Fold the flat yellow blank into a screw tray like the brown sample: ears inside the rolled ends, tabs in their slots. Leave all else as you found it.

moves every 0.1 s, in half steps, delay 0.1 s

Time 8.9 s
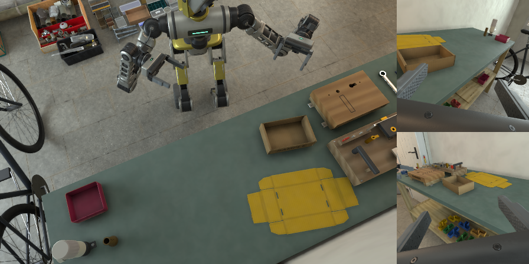C567 R473719405588516455458481411110e401778438 L588730426449518416415504552110e605787498

hold
R500496500 L500496500
R500486500e500486500 L500486500e500486500
R500472500e499470502 L500472500e498470499
R500458500e500458500 L500458500e500458500
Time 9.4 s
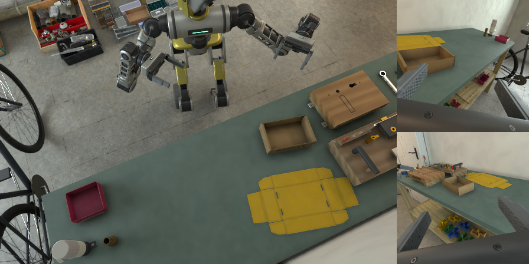C567 R473717404588516455458481411110e401777438 L588728426449518416415504552110e605785497

R500448500e500450494 L500450500e504450499
R500448500e500450494 L500448500e504450499
R500452500e499452497 L500452500e503452499
R500458500e500456500 L500456500e500456500
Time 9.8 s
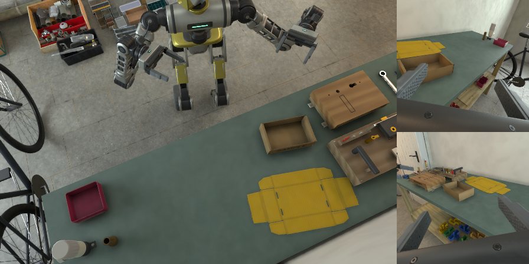C567 R473706405588516455458481411110e401766437 L588717426449518416415504552110e606775497

R500458500e499460502 L500458500e500458500
R500458500e500458500 L500458500e500458500
R500458500e500458500 L500460500e500460500
R500460500e500460500 L500460500e500460500
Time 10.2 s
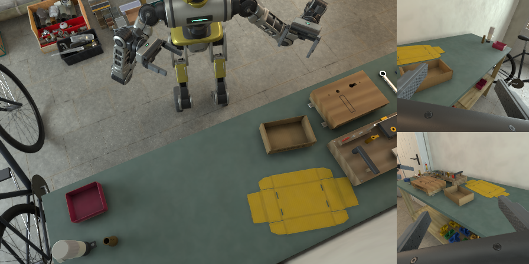C567 R473697405588516455458481411110e401757437 L588708426449518416415504552110e606766497

R500462500e499462502 L500462500e498462499
R500462500e499462502 L500460500e498460499
R500464500e501464504 L500464500e496464501
R500474500e501474509 L500474500e491472503
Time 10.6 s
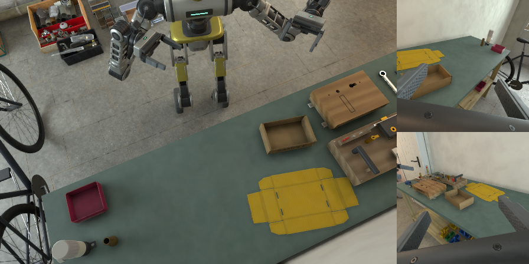C567 R473689404588516455458481411110e401749437 L588699426449518416415504552110e606757497

R500488500 L500488500
L500498500
hold
hold
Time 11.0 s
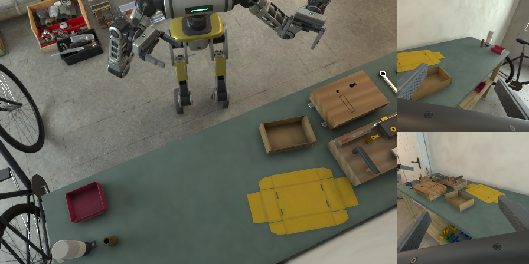C567 R473686404588516455458481411110e401745438 L588697426449518416415504552110e605754498

hold
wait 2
L497498497
L490496491502502501500
L486496485502504501500
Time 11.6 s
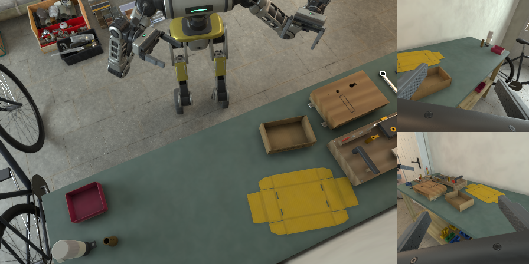C567 R473686404588516455458481411110e401745438 L588697425449518416415504552110e605754497

L483494480502506501500e506488483
L478492476504506499500e507486477
L473492474505506497500e512482476
L469494471505506497500e514480477
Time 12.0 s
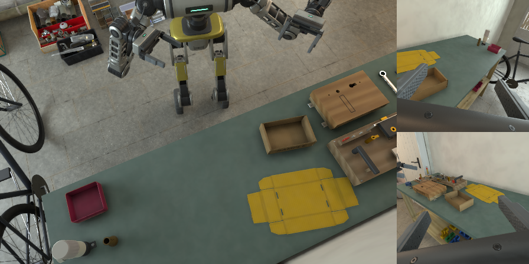C567 R473686404588516455458481411110e401745438 L584696421445520419417502556110e607751494

L467494466507506498500e514476475
L463494465509506499500e514470475
L461496464509504497500e514468475
L462500462509504497500e514466475
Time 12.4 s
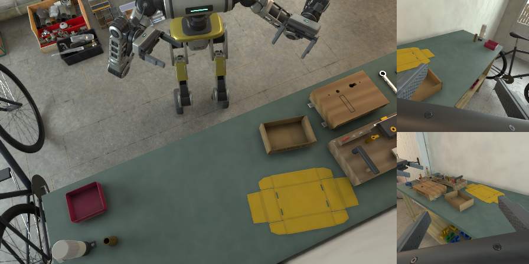C567 R473686404588516455458481411110e401745438 L576695414442526423420500560110e610746489

L462502462510504495500e514464475
L464506463513502494500e516460478
L466510462513498492500e516456482
L470516463513496492500e515456486
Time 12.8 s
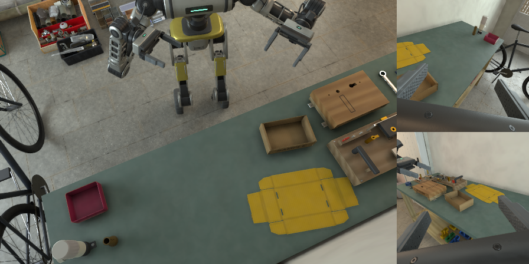C567 R473686404588516455458481411110e401745438 L568696405442535426421499561110e613738484

L476520463513494492500e514456488
L484524463513492492500e515454492
L494528467513490492500e514452496
L503530470513486492500e513452500
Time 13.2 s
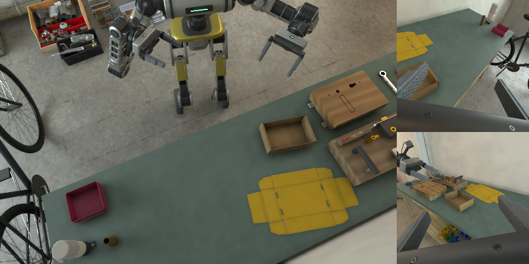C567 R473686404588516455458481411110e401745438 L564700397449546428418498557110e616728481

L512534470513484492500e511456504
L519536473513484492500e510458507
L529538476513482492500e511458512
L536538478511480491500e510460514
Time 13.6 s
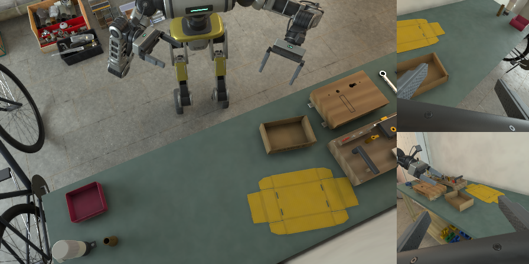C567 R473686404588516455458481411110e401745438 L567708391460556428412498547110e619719482

L543538482511478493500e509466518
L549538486510478495500e508470520
L552538489510478495500e508470520
L555536492508480496500e506478521
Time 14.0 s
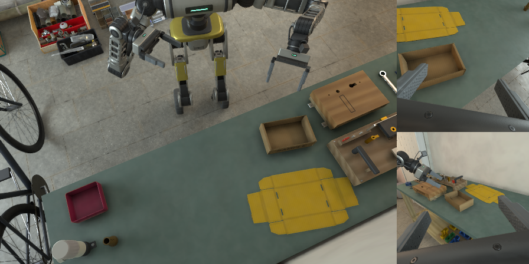C567 R473686405588516455458481411110e401745438 L576716388475564427405499532110e621711485

L554532496508480496500e507480519
L552532500507480498500e505484518
L550530501505482497500e507488519
L547528503504484499500e503492516
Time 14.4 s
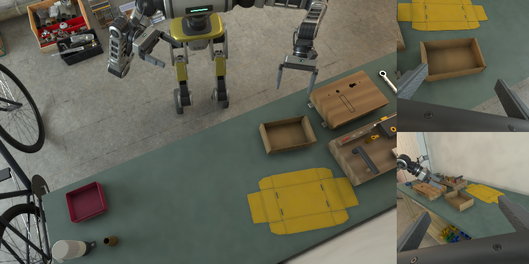C567 R473686404588516455458481411110e401745438 L588723387487568428402500518110e622707490

L542524505504486499500e503492516
Re501500503 L536520505504488499500e501492515
Re503500499 L530518505503490499500e502492513
L526514504502490501500
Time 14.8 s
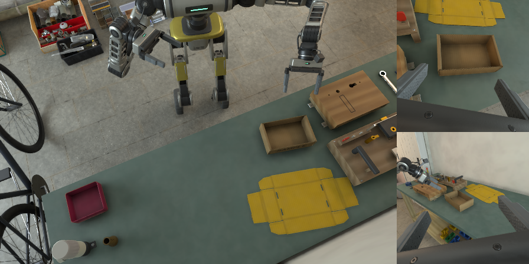C567 R473686405588516455458481411110e401745438 L596728388494570429400500508110e622705493

L518510504502492501500
L510506501
hold
L502500501
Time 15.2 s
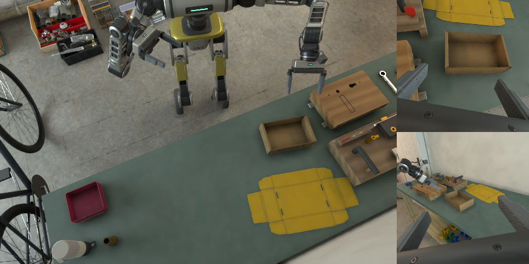C567 R473686404588516455458481411110e401745438 L600730388497571429400500504110e622705495

hold
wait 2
B501500497
B503500492
B505500484
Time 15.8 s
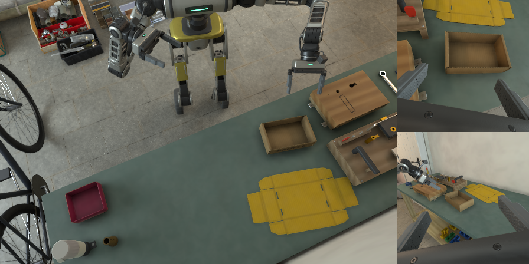C567 R472686405588516455458481411110e401745438 L599729388497571429400500504110e622705494

B508500475
L498500499 B510500467
R498500499 L497500497 B513499460
B515499453
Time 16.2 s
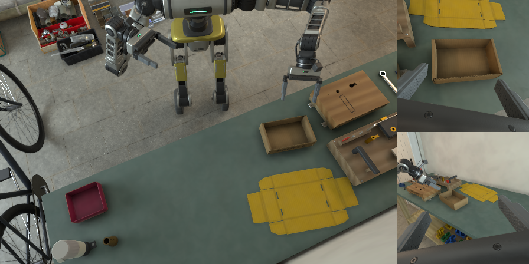C567 R466686403584516449452481415110e397745441 L591729378492571430401500511110e622705483

B517499446
B519499440
B521499435
L498500499 B523499430
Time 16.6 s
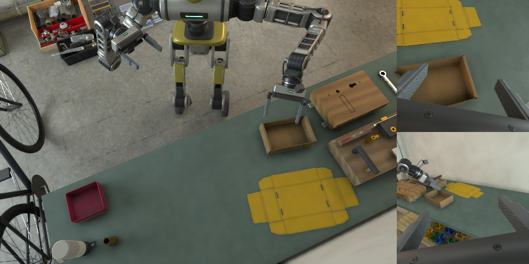C567 R450686401575516436439481423110e388745450 L570729357481571432403500526110e616705455

B524499426
L498500499 B525498422
R497500501 B526498419
B526498417
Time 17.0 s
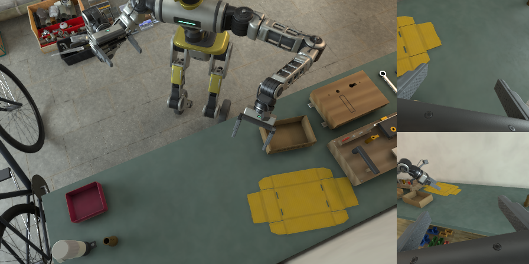C567 R428686403560516422424481438110e378745464 L536730333467571437411500546110e602705419

B527498416
B527498415
B527498415
B527498416
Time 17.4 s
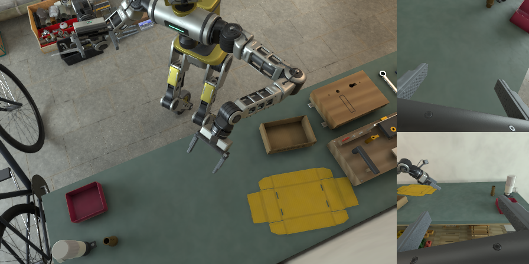C567 R404686411539516409411481459110e370745482 L491730316453571448426500567110e577705383

L499500502 B527498418
B526498420
B524498423
B523498427
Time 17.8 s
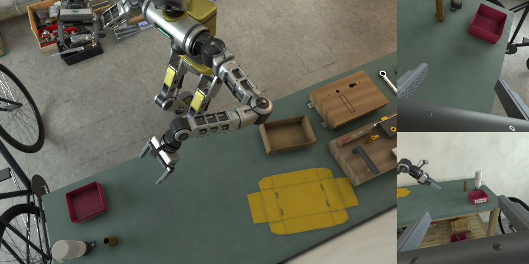C567 R382686423515516402404481482110e368745501 L444730311441571461444500583110e543705355

B522498432
R501500498 B520499437
L503500499 B518499443
B516499450
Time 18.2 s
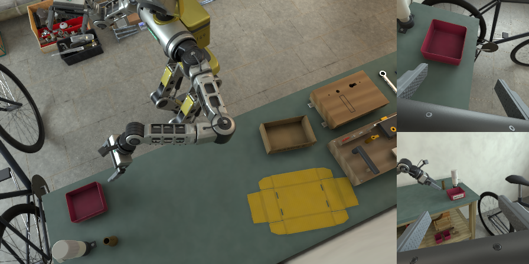C567 R367686438495516401402481502110e369745517 L405730316435571474462500593110e511705338

B514499457
B511500463
B509500471
R503500499 L503498499 B507500479
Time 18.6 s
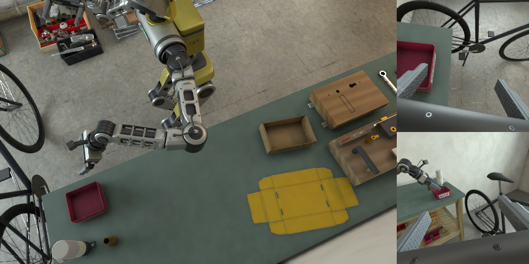C567 R360686449482516403403481515110e372745527 L380730323432571482475500597110e489705331

R501500498 B505500487
R501500498 L503500499
B501500502
B501500510
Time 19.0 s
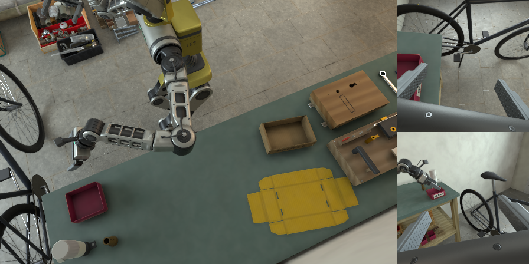C567 R357686453478516404404481519110e373745530 L373730326431571485479500598110e481705329

L500500500 B503500517
B505500524
R501500498 L501500498 B506500531
B507500538
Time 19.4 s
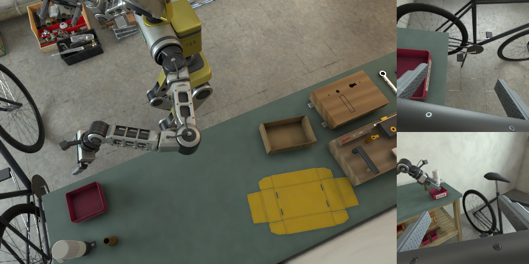C567 R357686448482516403403481515110e368745526 L378730321432571482475500597110e487705330

R501500498 L503500499 B508500544
B510501550
B511501556
B511501561
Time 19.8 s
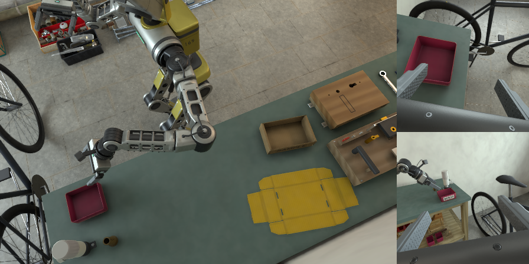C567 R356686433495516401402481502110e358745512 L394730310434571474463500593110e500705333

L502500501 B512501566
B513501570
R501500498 L501500498 B514501574
B515501578
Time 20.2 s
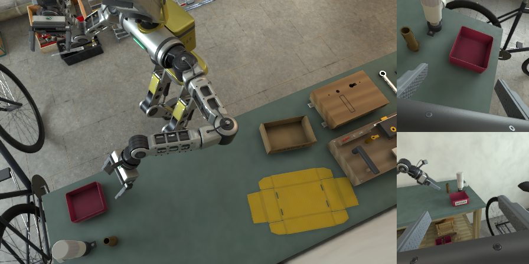C567 R359686410514516402403481483110e345745488 L419730297441571462446500584110e519705340

B515501581
B515501583
L502500501 B516501585
B516501586
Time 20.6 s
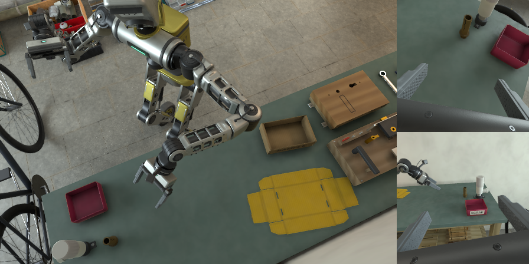C567 R368686384536516408410481461110e336745456 L453730288451571449427500569110e540705354

B516501586
B516501586
B516501586
B516501584
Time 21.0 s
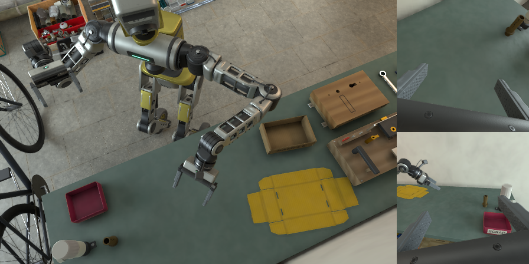C567 R384686359558516420423481439110e335745421 L491729288466571438412500548110e559705374

B516501582
B515501580
B514502577
L500500500 B514501573
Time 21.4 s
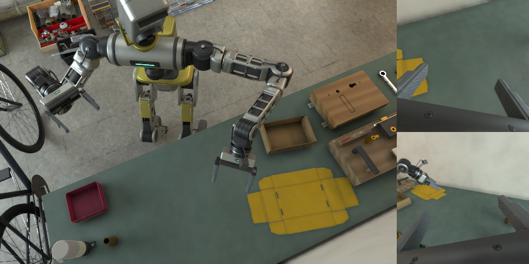C567 R405686339576516437440481422110e342745388 L526730297482571432403500525110e571705396

B513501569
B512501565
B511501560
L500500500 B510500555
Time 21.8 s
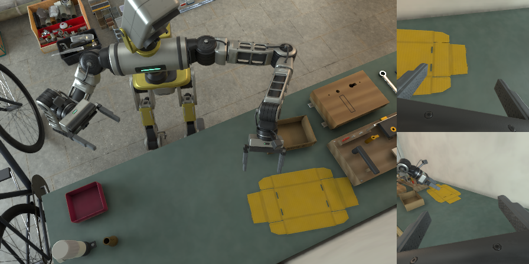C567 R427686328588516454457481412110e355745362 L554730311497571429400500505110e577705418

R498500499 B509500549
B508500542
B507500535
L499500497 B506500529
